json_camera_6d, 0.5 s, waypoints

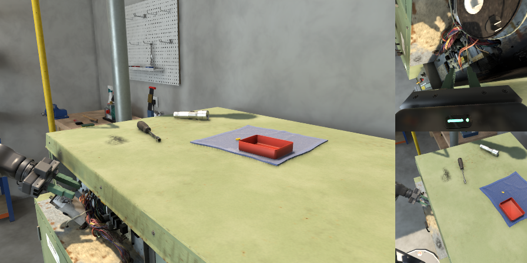R -359 169 873, 90 41 11, 14 -54 83, 28. Camera 1437, -1 -97 -25
{"arm": {"position": [-0.359, 0.169, 0.873], "rotation": [-0.401, 0.732, 0.551, 0.143, -0.544, 0.827], "gripper": 0.028}}

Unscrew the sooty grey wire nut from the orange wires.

{"arm": {"position": [-0.339, 0.178, 0.875], "rotation": [-0.400, 0.733, 0.551, 0.141, -0.544, 0.827], "gripper": 0.028}}
